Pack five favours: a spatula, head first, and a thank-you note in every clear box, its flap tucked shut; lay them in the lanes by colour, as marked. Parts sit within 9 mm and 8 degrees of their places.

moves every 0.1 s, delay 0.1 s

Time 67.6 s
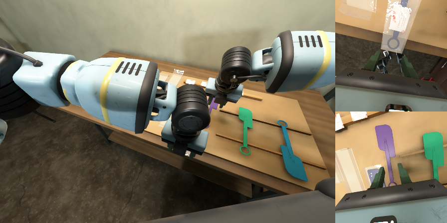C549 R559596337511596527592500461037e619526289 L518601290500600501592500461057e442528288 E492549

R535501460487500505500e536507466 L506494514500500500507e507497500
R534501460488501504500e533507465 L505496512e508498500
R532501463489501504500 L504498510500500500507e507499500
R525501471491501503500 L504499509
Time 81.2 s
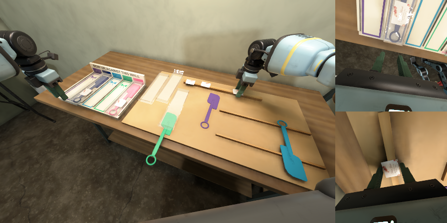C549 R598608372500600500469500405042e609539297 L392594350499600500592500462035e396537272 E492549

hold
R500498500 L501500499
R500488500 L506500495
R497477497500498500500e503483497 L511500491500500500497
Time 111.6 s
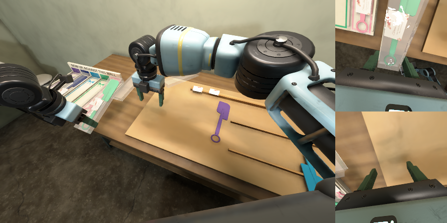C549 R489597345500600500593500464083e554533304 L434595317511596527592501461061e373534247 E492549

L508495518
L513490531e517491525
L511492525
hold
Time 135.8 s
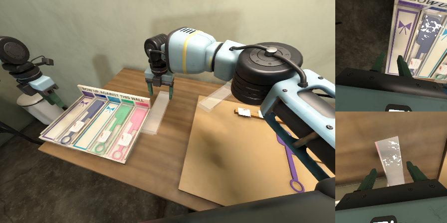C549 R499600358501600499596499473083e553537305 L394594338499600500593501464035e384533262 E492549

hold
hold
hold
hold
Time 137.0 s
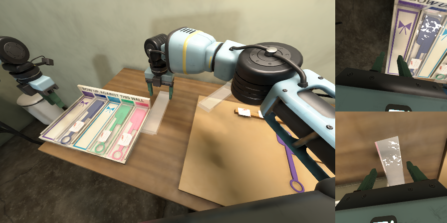C549 R499600358501600499596499473083e553537305 L394594338499600500593501464035e384533262 E492549

hold
hold
hold
hold
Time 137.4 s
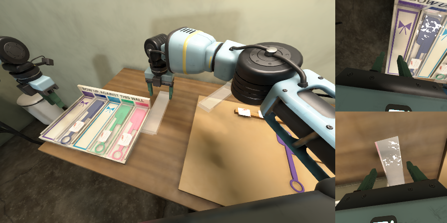C549 R499600358501600499596499473083e553537305 L394594338499600500593501464035e384533262 E492549

hold
hold
hold
hold
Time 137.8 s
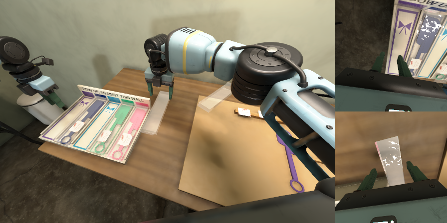C549 R499600358501600499596499473083e553537305 L394594338499600500593501464035e384533262 E492549

hold
hold
hold
hold
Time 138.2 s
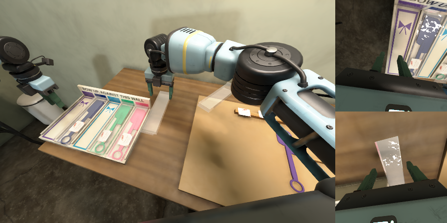C549 R499600358501600499596499473083e553537305 L394594338499600500593501464035e384533262 E492549

hold
hold
hold
hold
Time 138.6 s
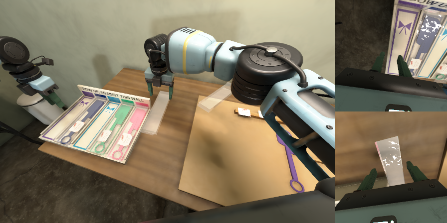C549 R499600358501600499596499473083e553537305 L394594338499600500593501464035e384533262 E492549

hold
hold
hold
hold
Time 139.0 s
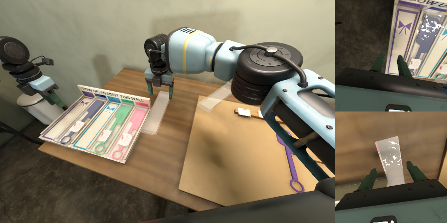C549 R499600358501600499596499473083e553537305 L394594338499600500593501464035e384533262 E492549

hold
hold
hold
hold
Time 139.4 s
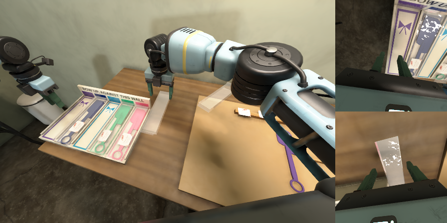C549 R499600358501600499596499473083e553537305 L394594338499600500593501464035e384533262 E492549

hold
hold
hold
hold
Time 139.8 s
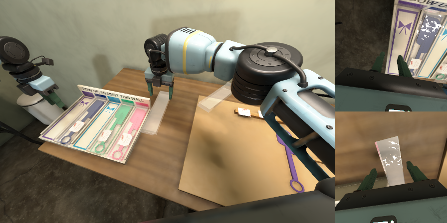C549 R499600358501600499596499473083e553537305 L394594338499600500593501464035e384533262 E492549

hold
hold
hold
hold
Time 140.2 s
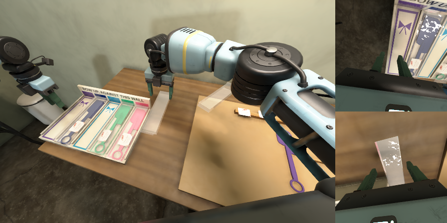C549 R499600358501600499596499473083e553537305 L394594338499600500593501464035e384533262 E492549

hold
hold
hold
hold
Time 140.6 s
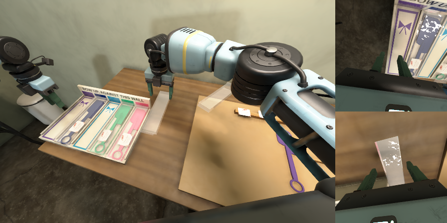C549 R499600358501600499596499473083e553537305 L394594338499600500593501464035e384533262 E492549

hold
hold
hold
hold
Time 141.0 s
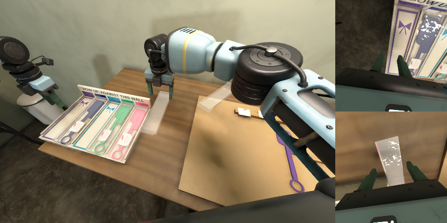C549 R499600358501600499596499473083e553537305 L394594338499600500593501464035e384533262 E492549

hold
hold
hold
hold
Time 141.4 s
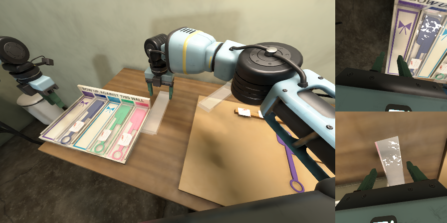C549 R499600358501600499596499473083e553537305 L394594338499600500593501464035e384533262 E492549

hold
hold
hold
hold
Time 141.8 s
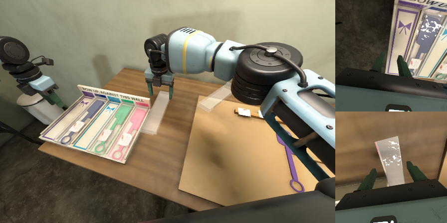C549 R499600358501600499596499473083e553537305 L394594338499600500593501464035e384533262 E492549

hold
hold
hold
hold
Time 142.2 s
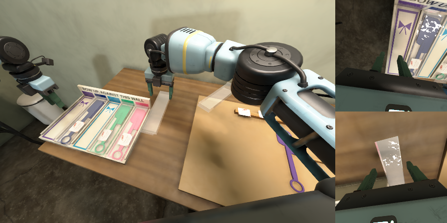C549 R499600358501600499596499473083e553537305 L394594338499600500593501464035e384533262 E492549

hold
hold
hold
hold
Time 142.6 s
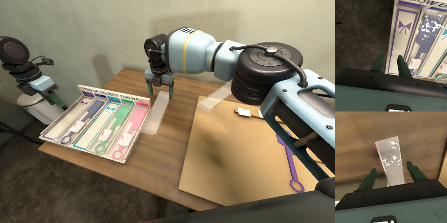C549 R499600358501600499596499473083e553537305 L394594338499600500593501464035e384533262 E492549

hold
hold
hold
hold
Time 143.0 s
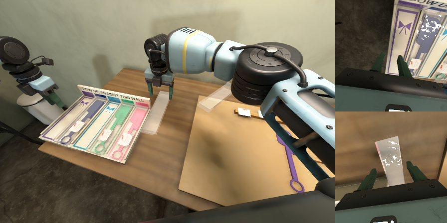C549 R499600358501600499596499473083e553537305 L394594338499600500593501464035e384533262 E492549

hold
hold
hold
hold
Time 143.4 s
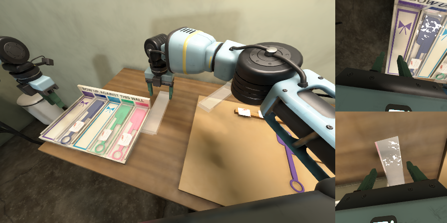C549 R499600358501600499596499473083e553537305 L394594338499600500593501464035e384533262 E492549

hold
hold
hold
hold
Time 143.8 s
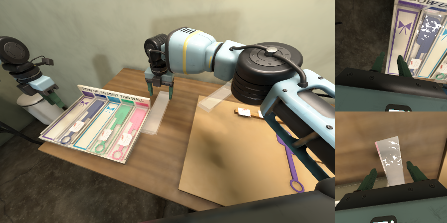C549 R499600358501600499596499473083e553537305 L394594338499600500593501464035e384533262 E492549

hold
hold
hold
hold
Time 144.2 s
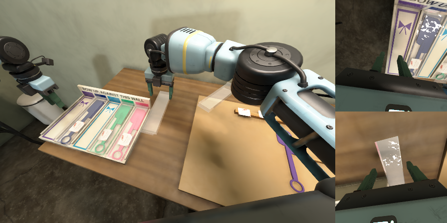C549 R499600358501600499596499473083e553537305 L394594338499600500593501464035e384533262 E492549

hold
hold
hold
hold
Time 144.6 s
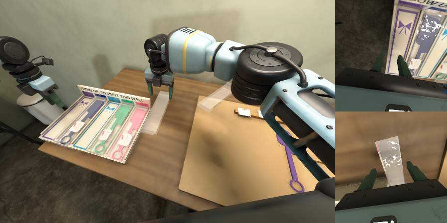C549 R499600358501600499596499473083e553537305 L394594338499600500593501464035e384533262 E492549

hold
hold
hold
hold
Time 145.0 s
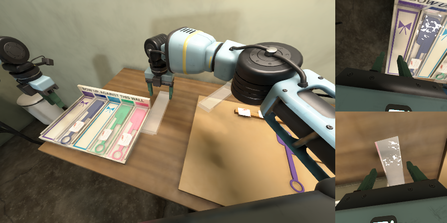C549 R499600358501600499596499473083e553537305 L394594338499600500593501464035e384533262 E492549

hold
hold
hold
hold
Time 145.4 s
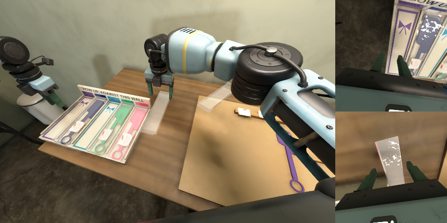C549 R499600358501600499596499473083e553537305 L394594338499600500593501464035e384533262 E492549

hold
hold
hold
hold
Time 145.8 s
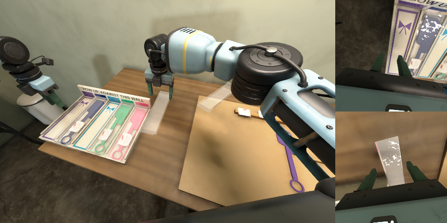C549 R499600358501600499596499473083e553537305 L394594338499600500593501464035e384533262 E492549

hold
hold
hold
hold
